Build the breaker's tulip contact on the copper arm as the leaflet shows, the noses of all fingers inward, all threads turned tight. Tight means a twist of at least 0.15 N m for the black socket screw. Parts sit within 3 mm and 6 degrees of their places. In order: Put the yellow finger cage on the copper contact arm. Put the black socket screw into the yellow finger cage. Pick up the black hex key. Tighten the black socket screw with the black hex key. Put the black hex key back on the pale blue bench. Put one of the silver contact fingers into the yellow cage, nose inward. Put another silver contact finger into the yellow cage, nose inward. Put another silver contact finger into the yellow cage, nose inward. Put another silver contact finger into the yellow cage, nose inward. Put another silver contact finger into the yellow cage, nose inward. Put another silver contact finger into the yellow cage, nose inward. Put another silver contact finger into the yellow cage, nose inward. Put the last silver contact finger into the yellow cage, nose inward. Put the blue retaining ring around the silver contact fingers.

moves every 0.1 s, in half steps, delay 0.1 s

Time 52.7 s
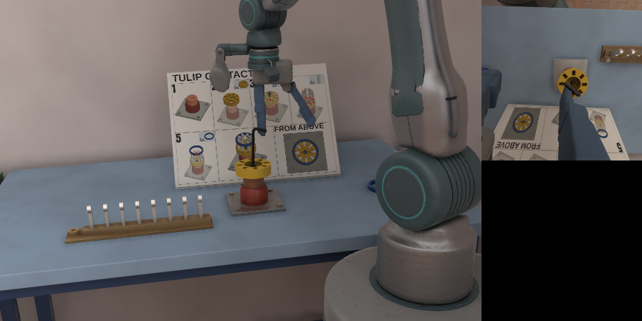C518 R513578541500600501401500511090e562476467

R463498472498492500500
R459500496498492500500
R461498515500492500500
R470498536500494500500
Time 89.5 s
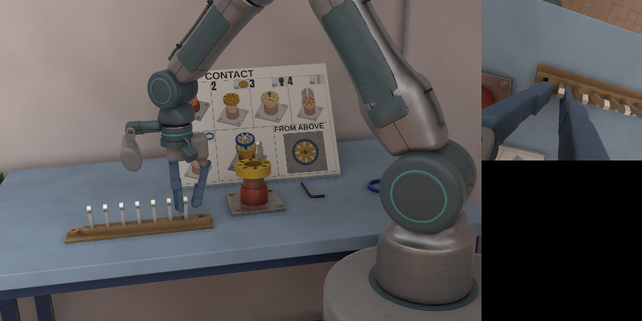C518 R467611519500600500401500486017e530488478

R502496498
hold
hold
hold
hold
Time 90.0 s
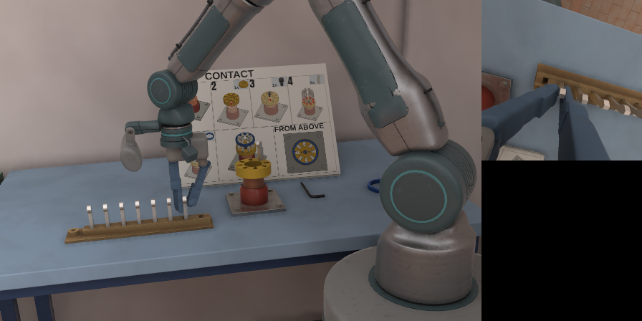C518 R467611518500600500401500486007e530488478

R502478498
R502452498
R504414501502502502500
R507386505503506506500
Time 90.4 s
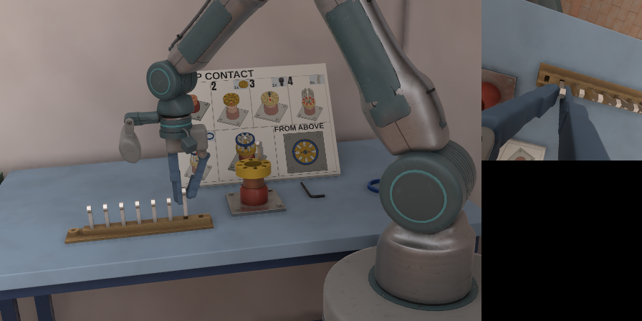C518 R467605518500600500401500486007e532486476

R528384518514526520500
R549404531523550533500
R563420540523562541500
R570432544519568542500
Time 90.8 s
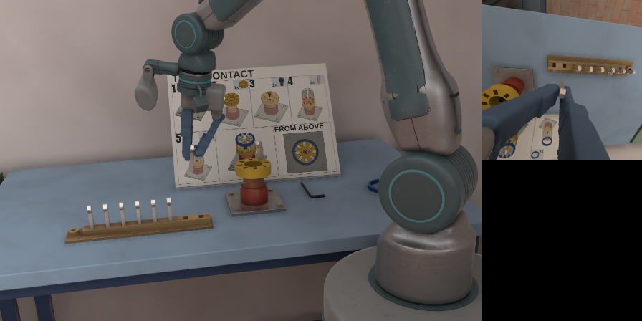C518 R474582524483598513402482511007e551478466

R585450553508582537500
R602470560494592529500
R603490556478592514500
R596502546465584497500
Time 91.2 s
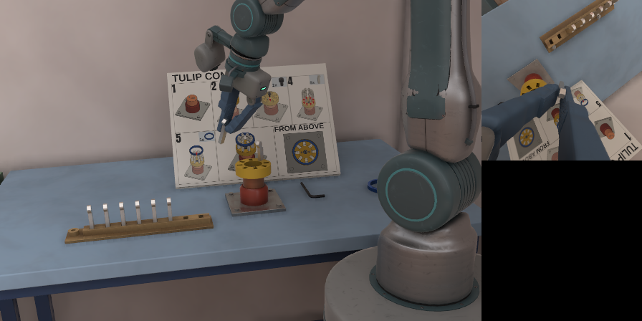C518 R494573535473592529434460564007e570474454

R587508539455576484500
R578512532452568476500
R558524523461550478500
R538538512476532482500
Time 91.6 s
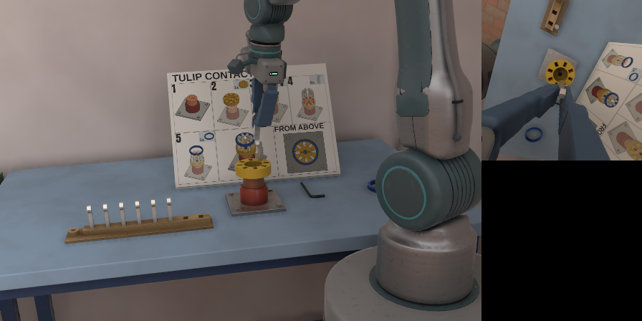C518 R512575544493600507477491597007e565475462

R520550502490516490500
R506556499
R502542498
R502522498
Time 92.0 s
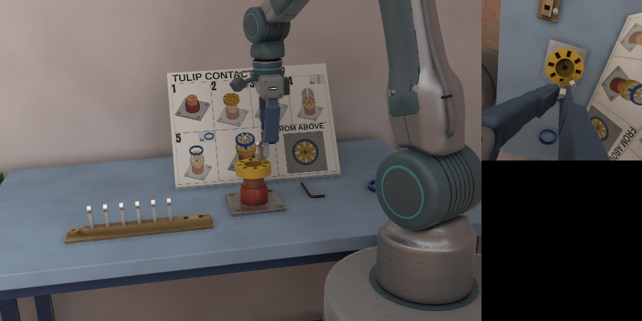C518 R515587545500600500487500599007e560477472

hold
hold
hold
hold
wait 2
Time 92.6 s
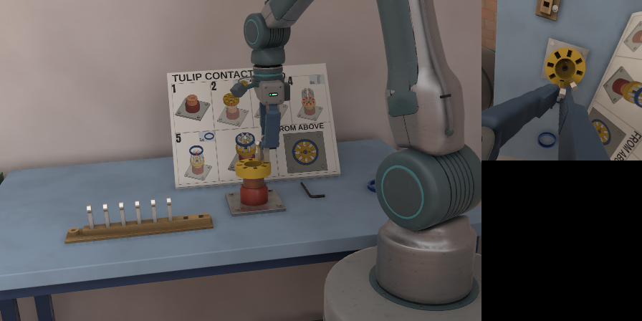C518 R515588545500600500487500599007e559478473

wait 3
R500500498
R500500498500500502500
R502502498
R502504498
R502510498
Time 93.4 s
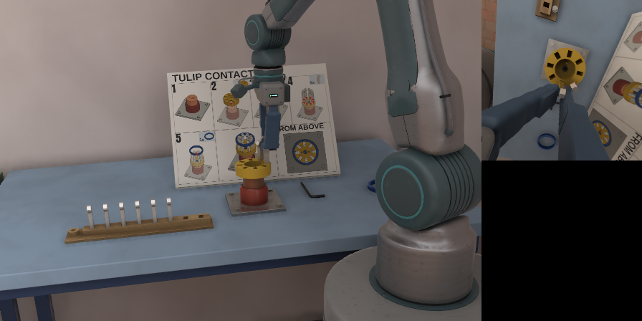C518 R515589545499600500487500599007e559478473

R502514498
R502512498
R502510498
R502506498
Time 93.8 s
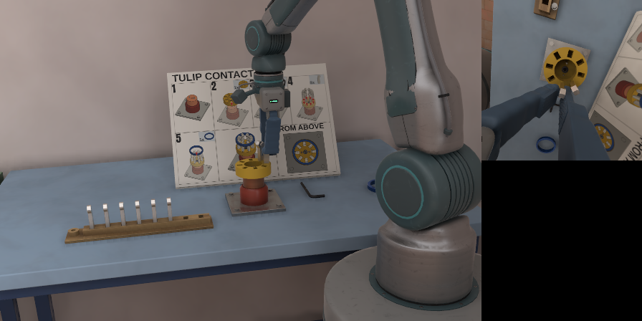C518 R515592545499600500487500599007e558478475

R502502498
hold
hold
R502500498500500500510
R502500498500500500507
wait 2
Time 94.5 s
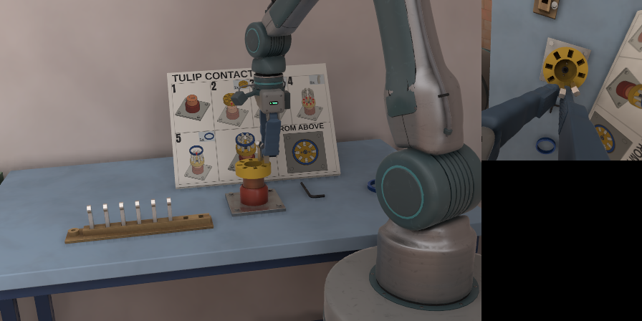C518 R515593545499600500487500599014e558478475

hold
hold
hold
hold
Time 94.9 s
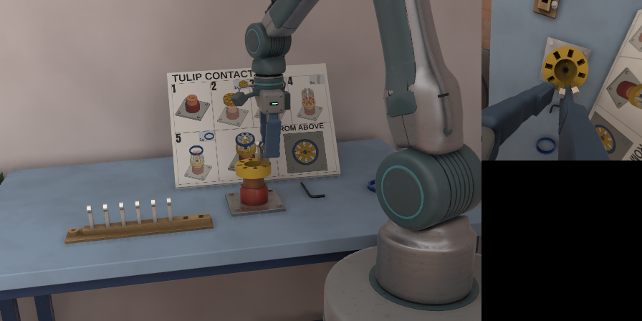C518 R515593545499600500487500599014e558478475

hold
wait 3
R500476498500500500503
R500452500502498500500
R494436497504494502500
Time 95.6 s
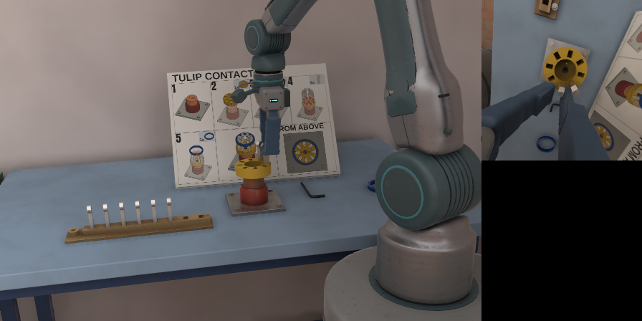C518 R515590545499600500487500599014e558478474

R485434492509488507500
R456454482524466515500
R428476470539446520500
R414490464545436519500
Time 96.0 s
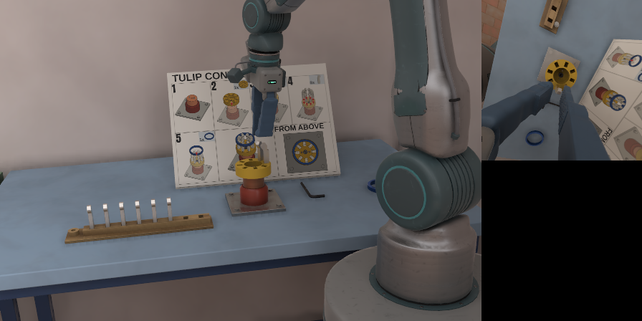C518 R508579542490599512470485594017e563476465

R409494462544432514500
R400502453535424505500
R391510445526416492500
R394520445512416479500
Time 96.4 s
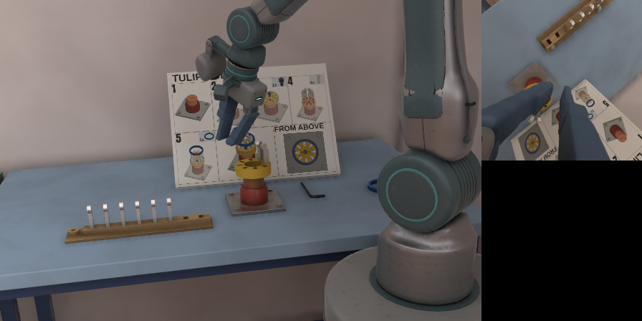C518 R487579533472591530429460558017e567475456

R403528445498422469500
R414532446486428461500
R425536450479434457500
R440546460476446463500
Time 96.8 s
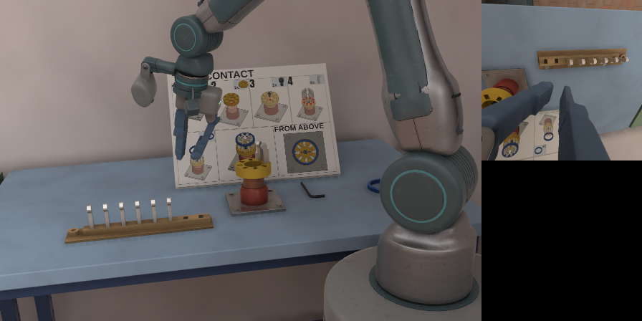C518 R467585522484598514402483509017e551478465

R457558470480460474500
R480570482488478488500
R497576492
R504572499
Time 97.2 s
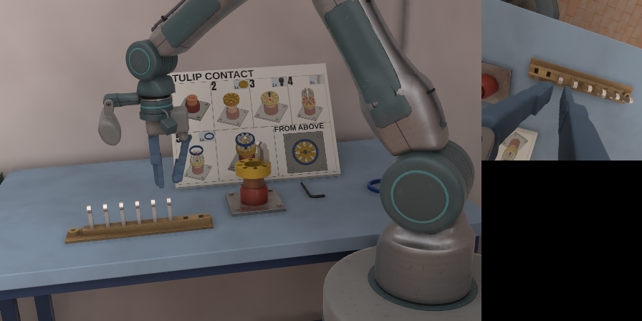C518 R459599517500600500401500485017e531486475

R504560499500502500500
R504540499
R506520499
R506506499
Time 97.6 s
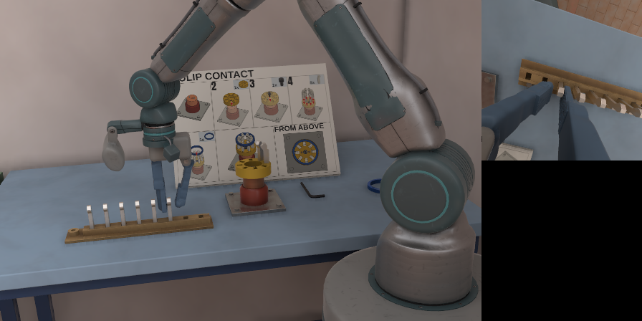C518 R459611517500600500401500486017e526490478

hold
hold
R500496500500500500483
hold
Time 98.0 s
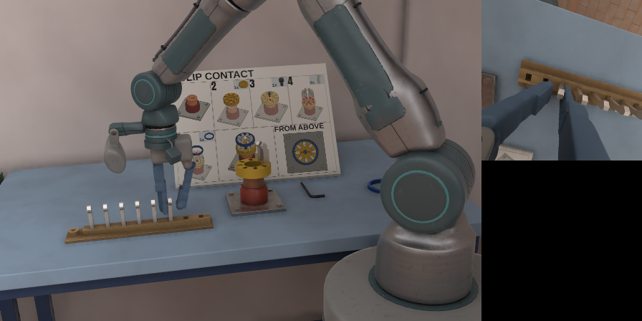C518 R459611517500600500401500486017e526490478

R502498498
hold
hold
hold
R502480498
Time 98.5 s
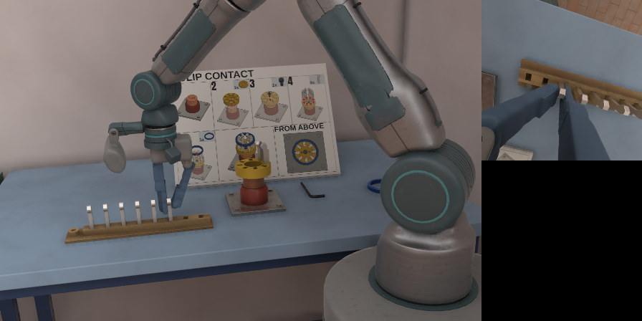C518 R459611517500600500401500486007e526490478

R502458498
R502418498502500502500
R506390503501506504500
R523392509508530513500
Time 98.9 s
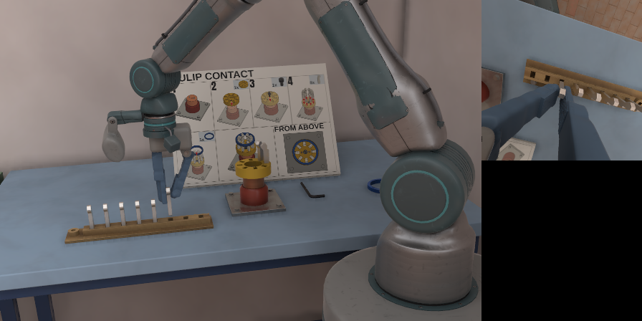C518 R459602517500600500401500486007e530487476

R542414519515554526500
R553428523517570536500
R559434525513576541500
R562444527506580540500
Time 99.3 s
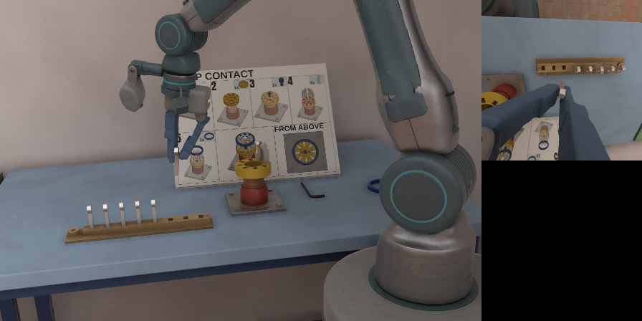C518 R467583521484598512404481520007e550478466

R566456529498584537500
R576472531491590532500
R583484531482596525500
R586494530475596517500
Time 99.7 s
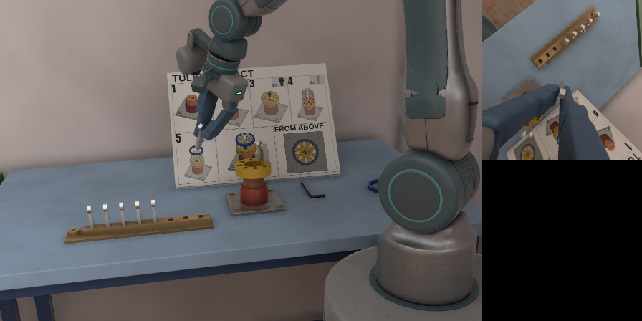C518 R484573528469591528451459577007e570474453

R584502528468594508500
R577506523461588499500
R571506518456582492500
R570506517458578484500
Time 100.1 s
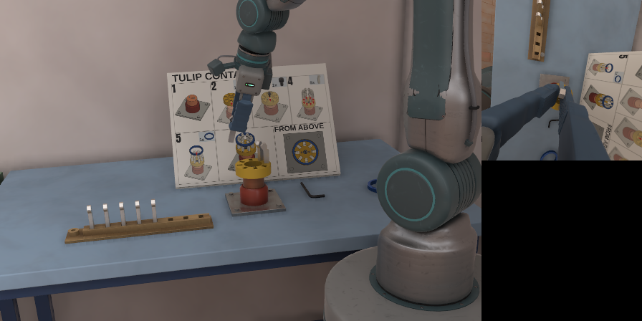C518 R499573534479595524508477597007e571474453

R568508516462574479500
R549522510471556482500
R530540504483532487500
R513550498494512492500
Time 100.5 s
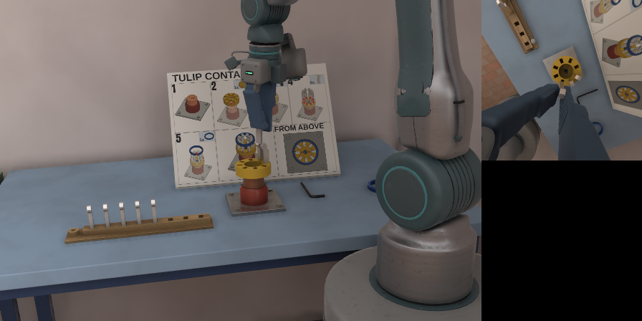C518 R512576537497600503556499583007e564475463

R505552496
R502538499500500500500
R502520499
hold
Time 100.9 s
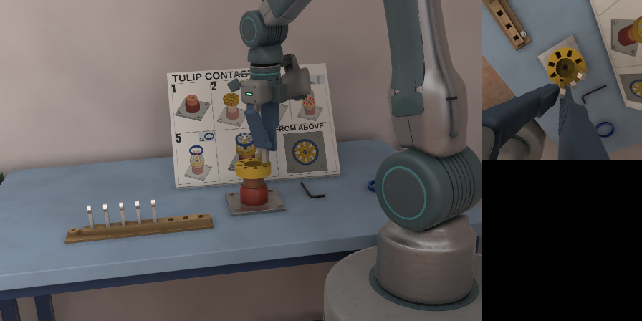C518 R514587537501600500561500579007e561477468

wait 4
R502498499
hold
hold
R500498500501500502500
R500500500
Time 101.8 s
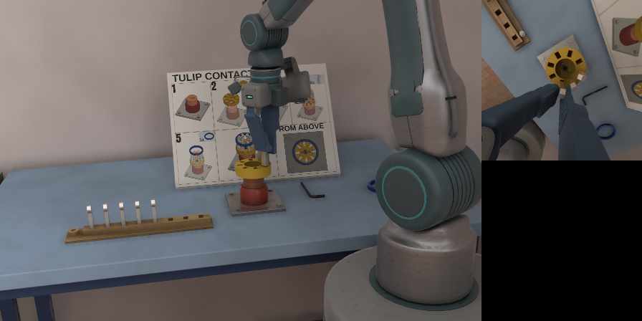C518 R514588537500600500561500579007e560477469

R502504499501498502500
R502506499
R502508499
R502512499
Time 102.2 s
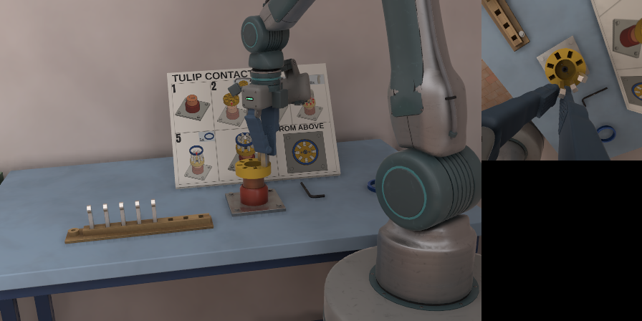C518 R514589538499600501560500580007e560477469

R502512499
R502510499
R502506496
R502502496
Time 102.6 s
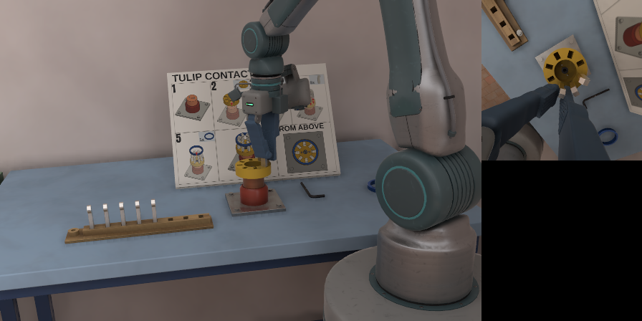C518 R514592538499600501560500580007e559477470

hold
R502500499
hold
hold
R502502499502502499510
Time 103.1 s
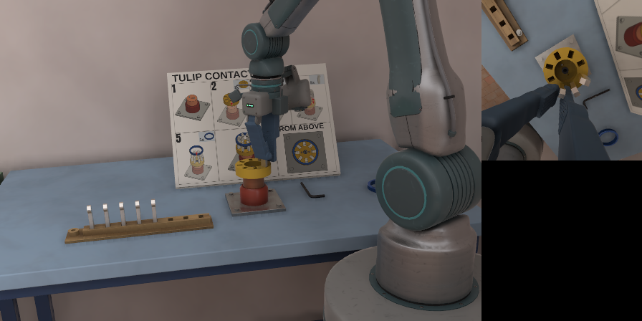C518 R514593538499600501560500580007e559477470

R502502499502502499507
R502502499500500500500
hold
hold
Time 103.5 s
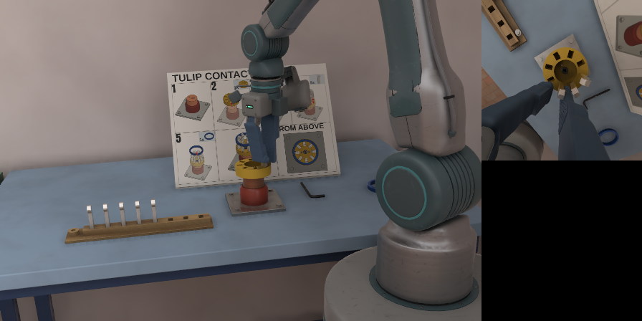C518 R514593538500600501560499580014e559477470

hold
hold
hold
R502474499
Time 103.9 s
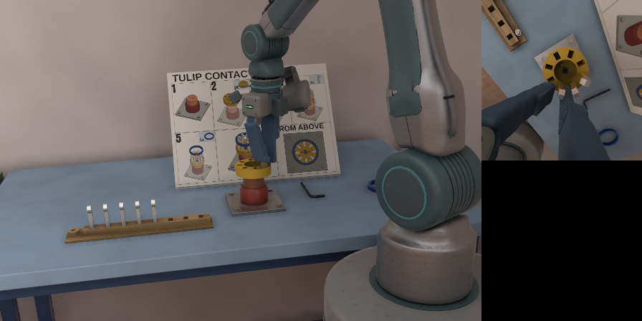C518 R514593538500600501560499580014e559477471

R502450499501498502503
R496434498504492505500
R484436495508480507500
R456456488522454513500
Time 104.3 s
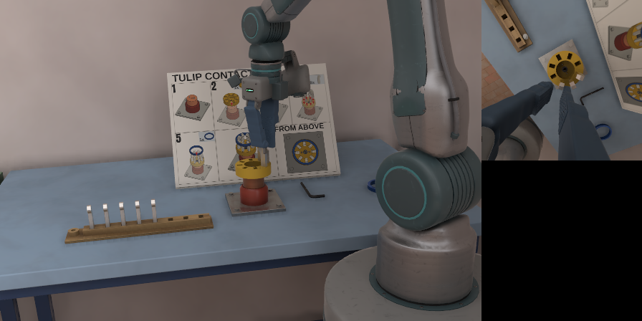C518 R513583537497600503557499582017e562476466

R430478481535430517500
R420490477541418514500
R417494477542416510500
R411498473539410502500
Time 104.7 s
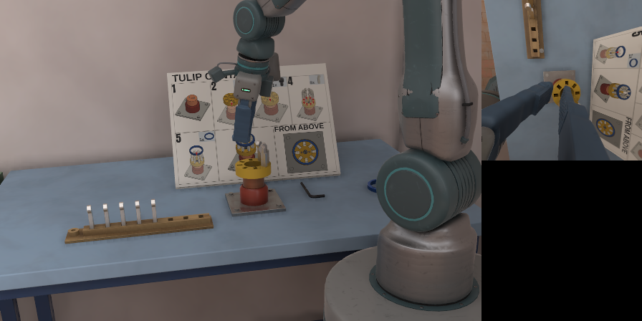C518 R498578534481596523510479597017e567475457

R404502466536404494500
R400508464528400485500
R401514461522398477500
R409522463511404470500
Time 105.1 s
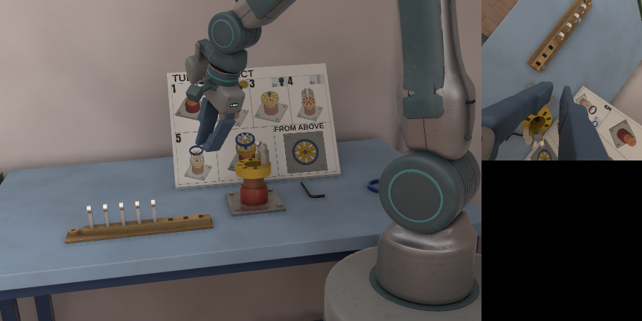C518 R477579527470592527443460572017e564475458

R419524464503412464500
R424526465494416460500
R431530467487420459500
R442540470485430465500
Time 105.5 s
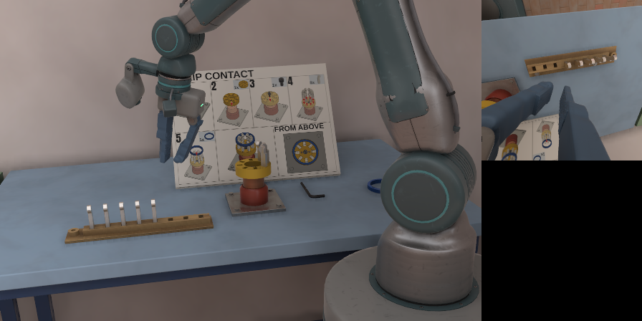C518 R459585520485598511403483519017e546479467

R457550477485444474500
R478566487490468486500
R495578493
R503574496
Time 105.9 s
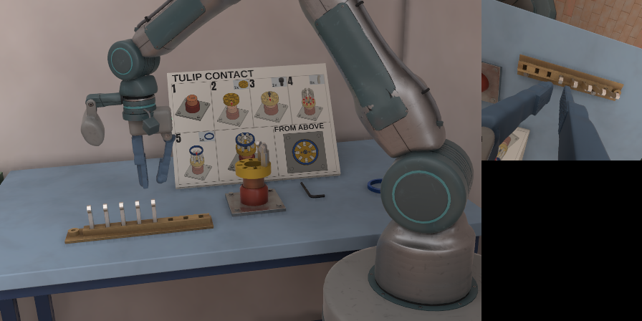C518 R451599516501600500401501485017e526489475

R504560499
R506540501500500502500
R506522499
R504506499
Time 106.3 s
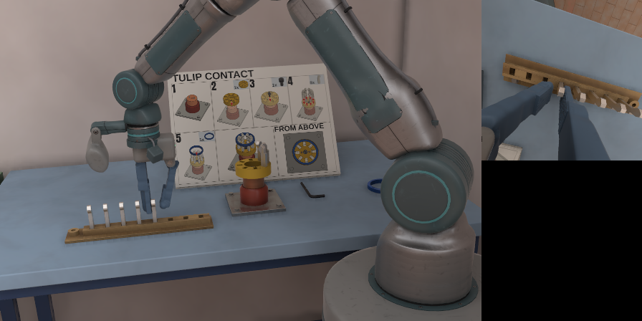C518 R451611516500600499401500485017e521493478

hold
hold
R502498498500500500483
hold
hold
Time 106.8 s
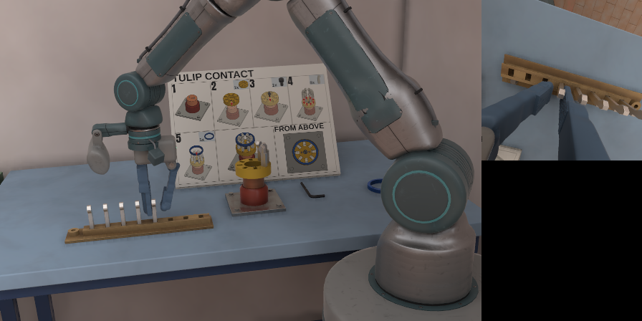C518 R451611516500600500401500485017e521493478

hold
hold
hold
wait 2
R502476500
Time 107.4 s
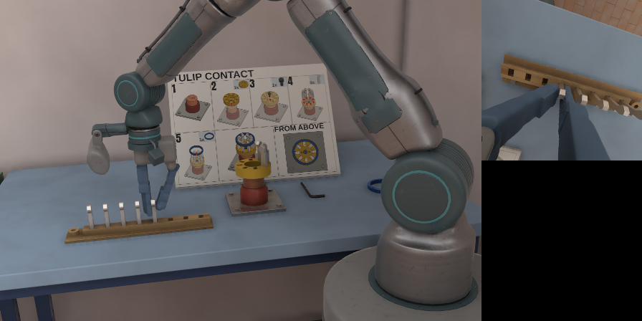C518 R451611516500600500401500485007e521493478

R502450500
R504412499502496502500
R510386501505486505500
R525394508512460512500
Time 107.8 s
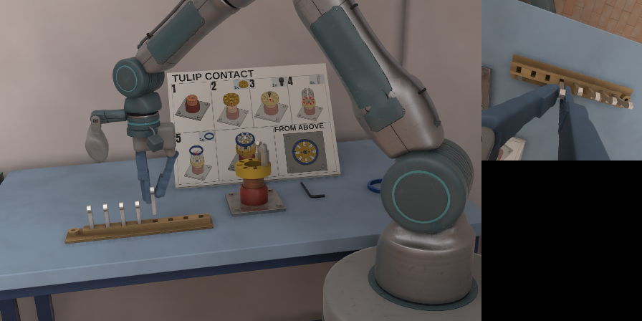C518 R451602516499600500401499484007e525490476

R540422515521434518500
R550438520530418519500
R554442521537412516500
R556450520541410510500
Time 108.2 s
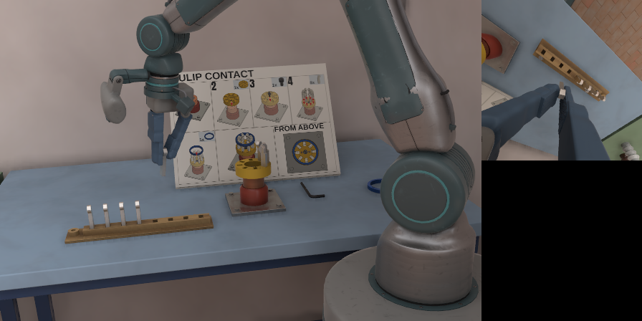C518 R459583519485598512418494443007e544480468

R557458521542408501500
R561468520542406490500
R565478521540402482500
R570488520539400474500
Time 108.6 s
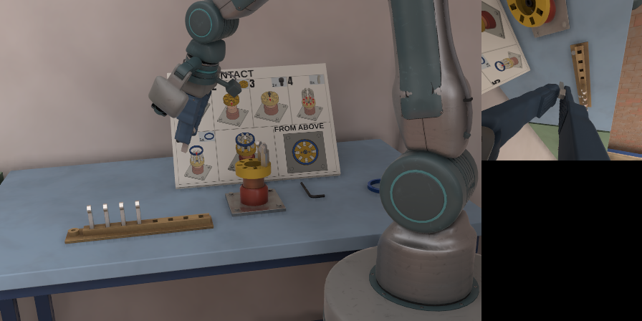C518 R471574524470592525474517405007e562475458

R571496519535402467500
R568500518527404465500
R564502517516408461500
R564502515507410458500
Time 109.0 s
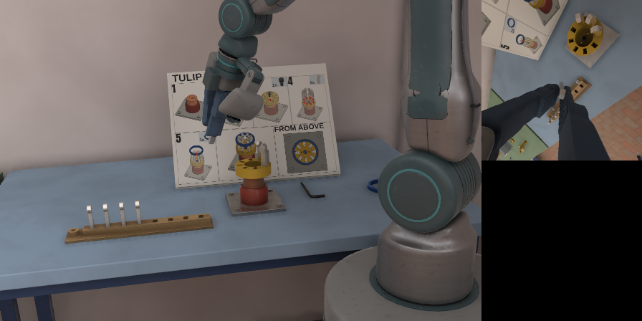C518 R486573528471592526549538421007e570474454

R564504513502408456500
R566506511492408458500
R565506510486410461500
R551518508485428471500
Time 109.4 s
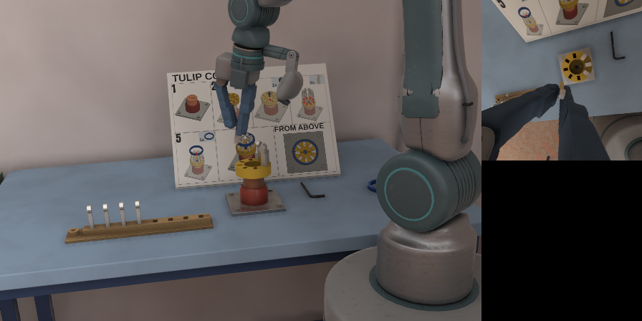C518 R500574532487598512595516474007e566475458

R535534505488450481500
R518548502494474490500
R508556499
R502544496
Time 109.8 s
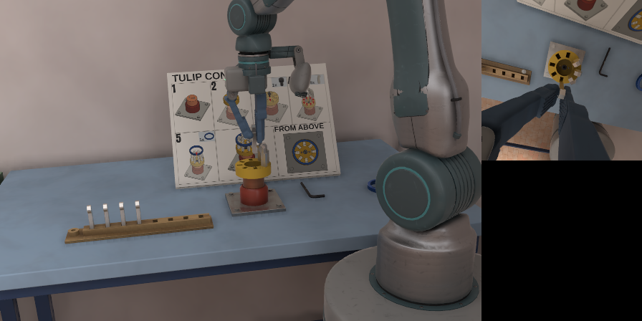C518 R508582533500600500599500513007e561476466

R502522498
R502506498
hold
hold
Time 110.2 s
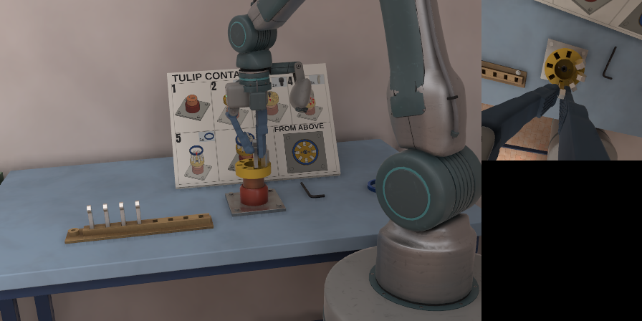C518 R508588533501600500599499513007e559477468

hold
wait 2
R502496498500498502500
hold
R502498498500500500500
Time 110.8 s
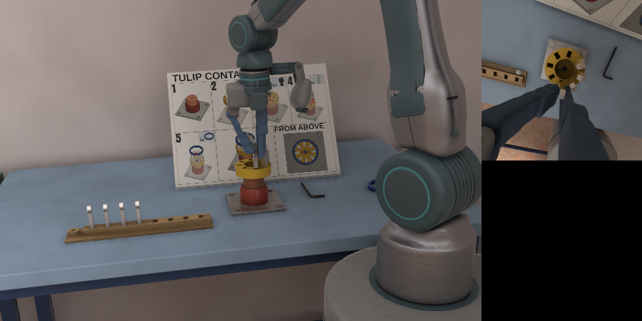C518 R508588533500600500599500513007e559477468

hold
hold
R500498498502500500500
R500500500
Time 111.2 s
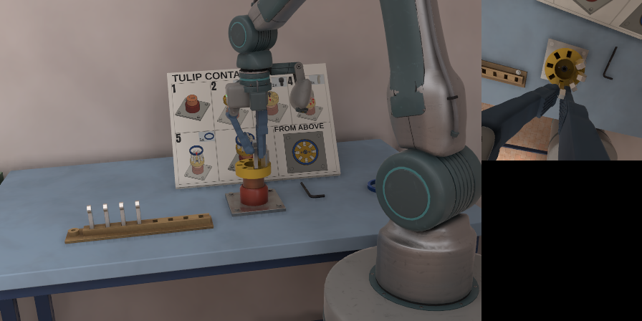C518 R508588533500600500599500513007e559477468

R502504498502498500500
R502506498
R502508498
R502512498
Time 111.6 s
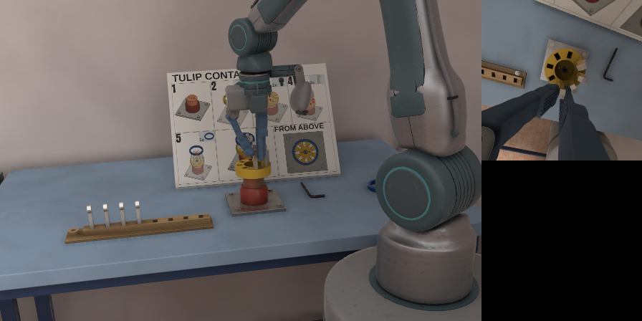C518 R508590533500600502599500514007e559477468

R502512498
R502510498
R502506498
R502504498
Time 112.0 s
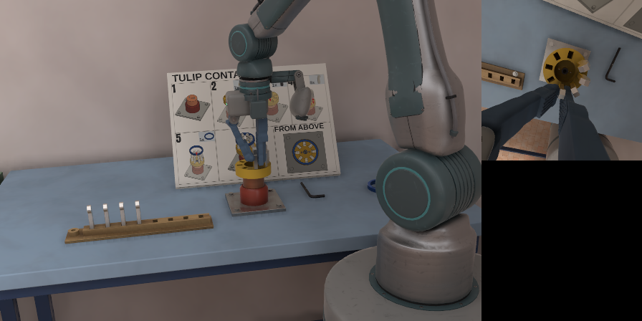C518 R508593533500600501599500514007e558477469

hold
hold
R500502498500500500510
R500502498500500500507
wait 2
